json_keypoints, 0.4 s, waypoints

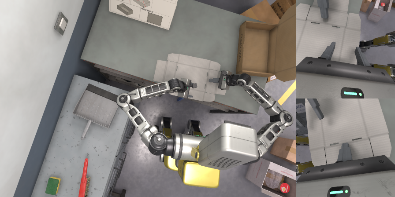R 452 -95 29, 6 61 -79, 100 -9 0, 0. L 370 25 42, 1 -65 -76, -99 9 -10, 62. Base. Camera 197 297 1256, 7 0 -100, 11 -99 1
{"right": {"points": [444.9, -167.9, 123.9, 441.6, -93.8, 29.1, 461.5, -95.6, 29.0]}, "left": {"points": [368.7, 103.0, 132.6, 329.2, 28.6, 37.7, 410.9, 20.8, 45.7]}, "base": [0.0, 0.0, 0.000]}

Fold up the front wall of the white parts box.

{"right": {"points": [445.3, -168.1, 104.3, 442.1, -93.6, 9.7, 462.0, -95.5, 9.7]}, "left": {"points": [331.3, 44.2, 111.4, 292.3, -37.2, 18.6, 387.0, -45.8, 36.9]}, "base": [0.1, 0.0, 0.000]}
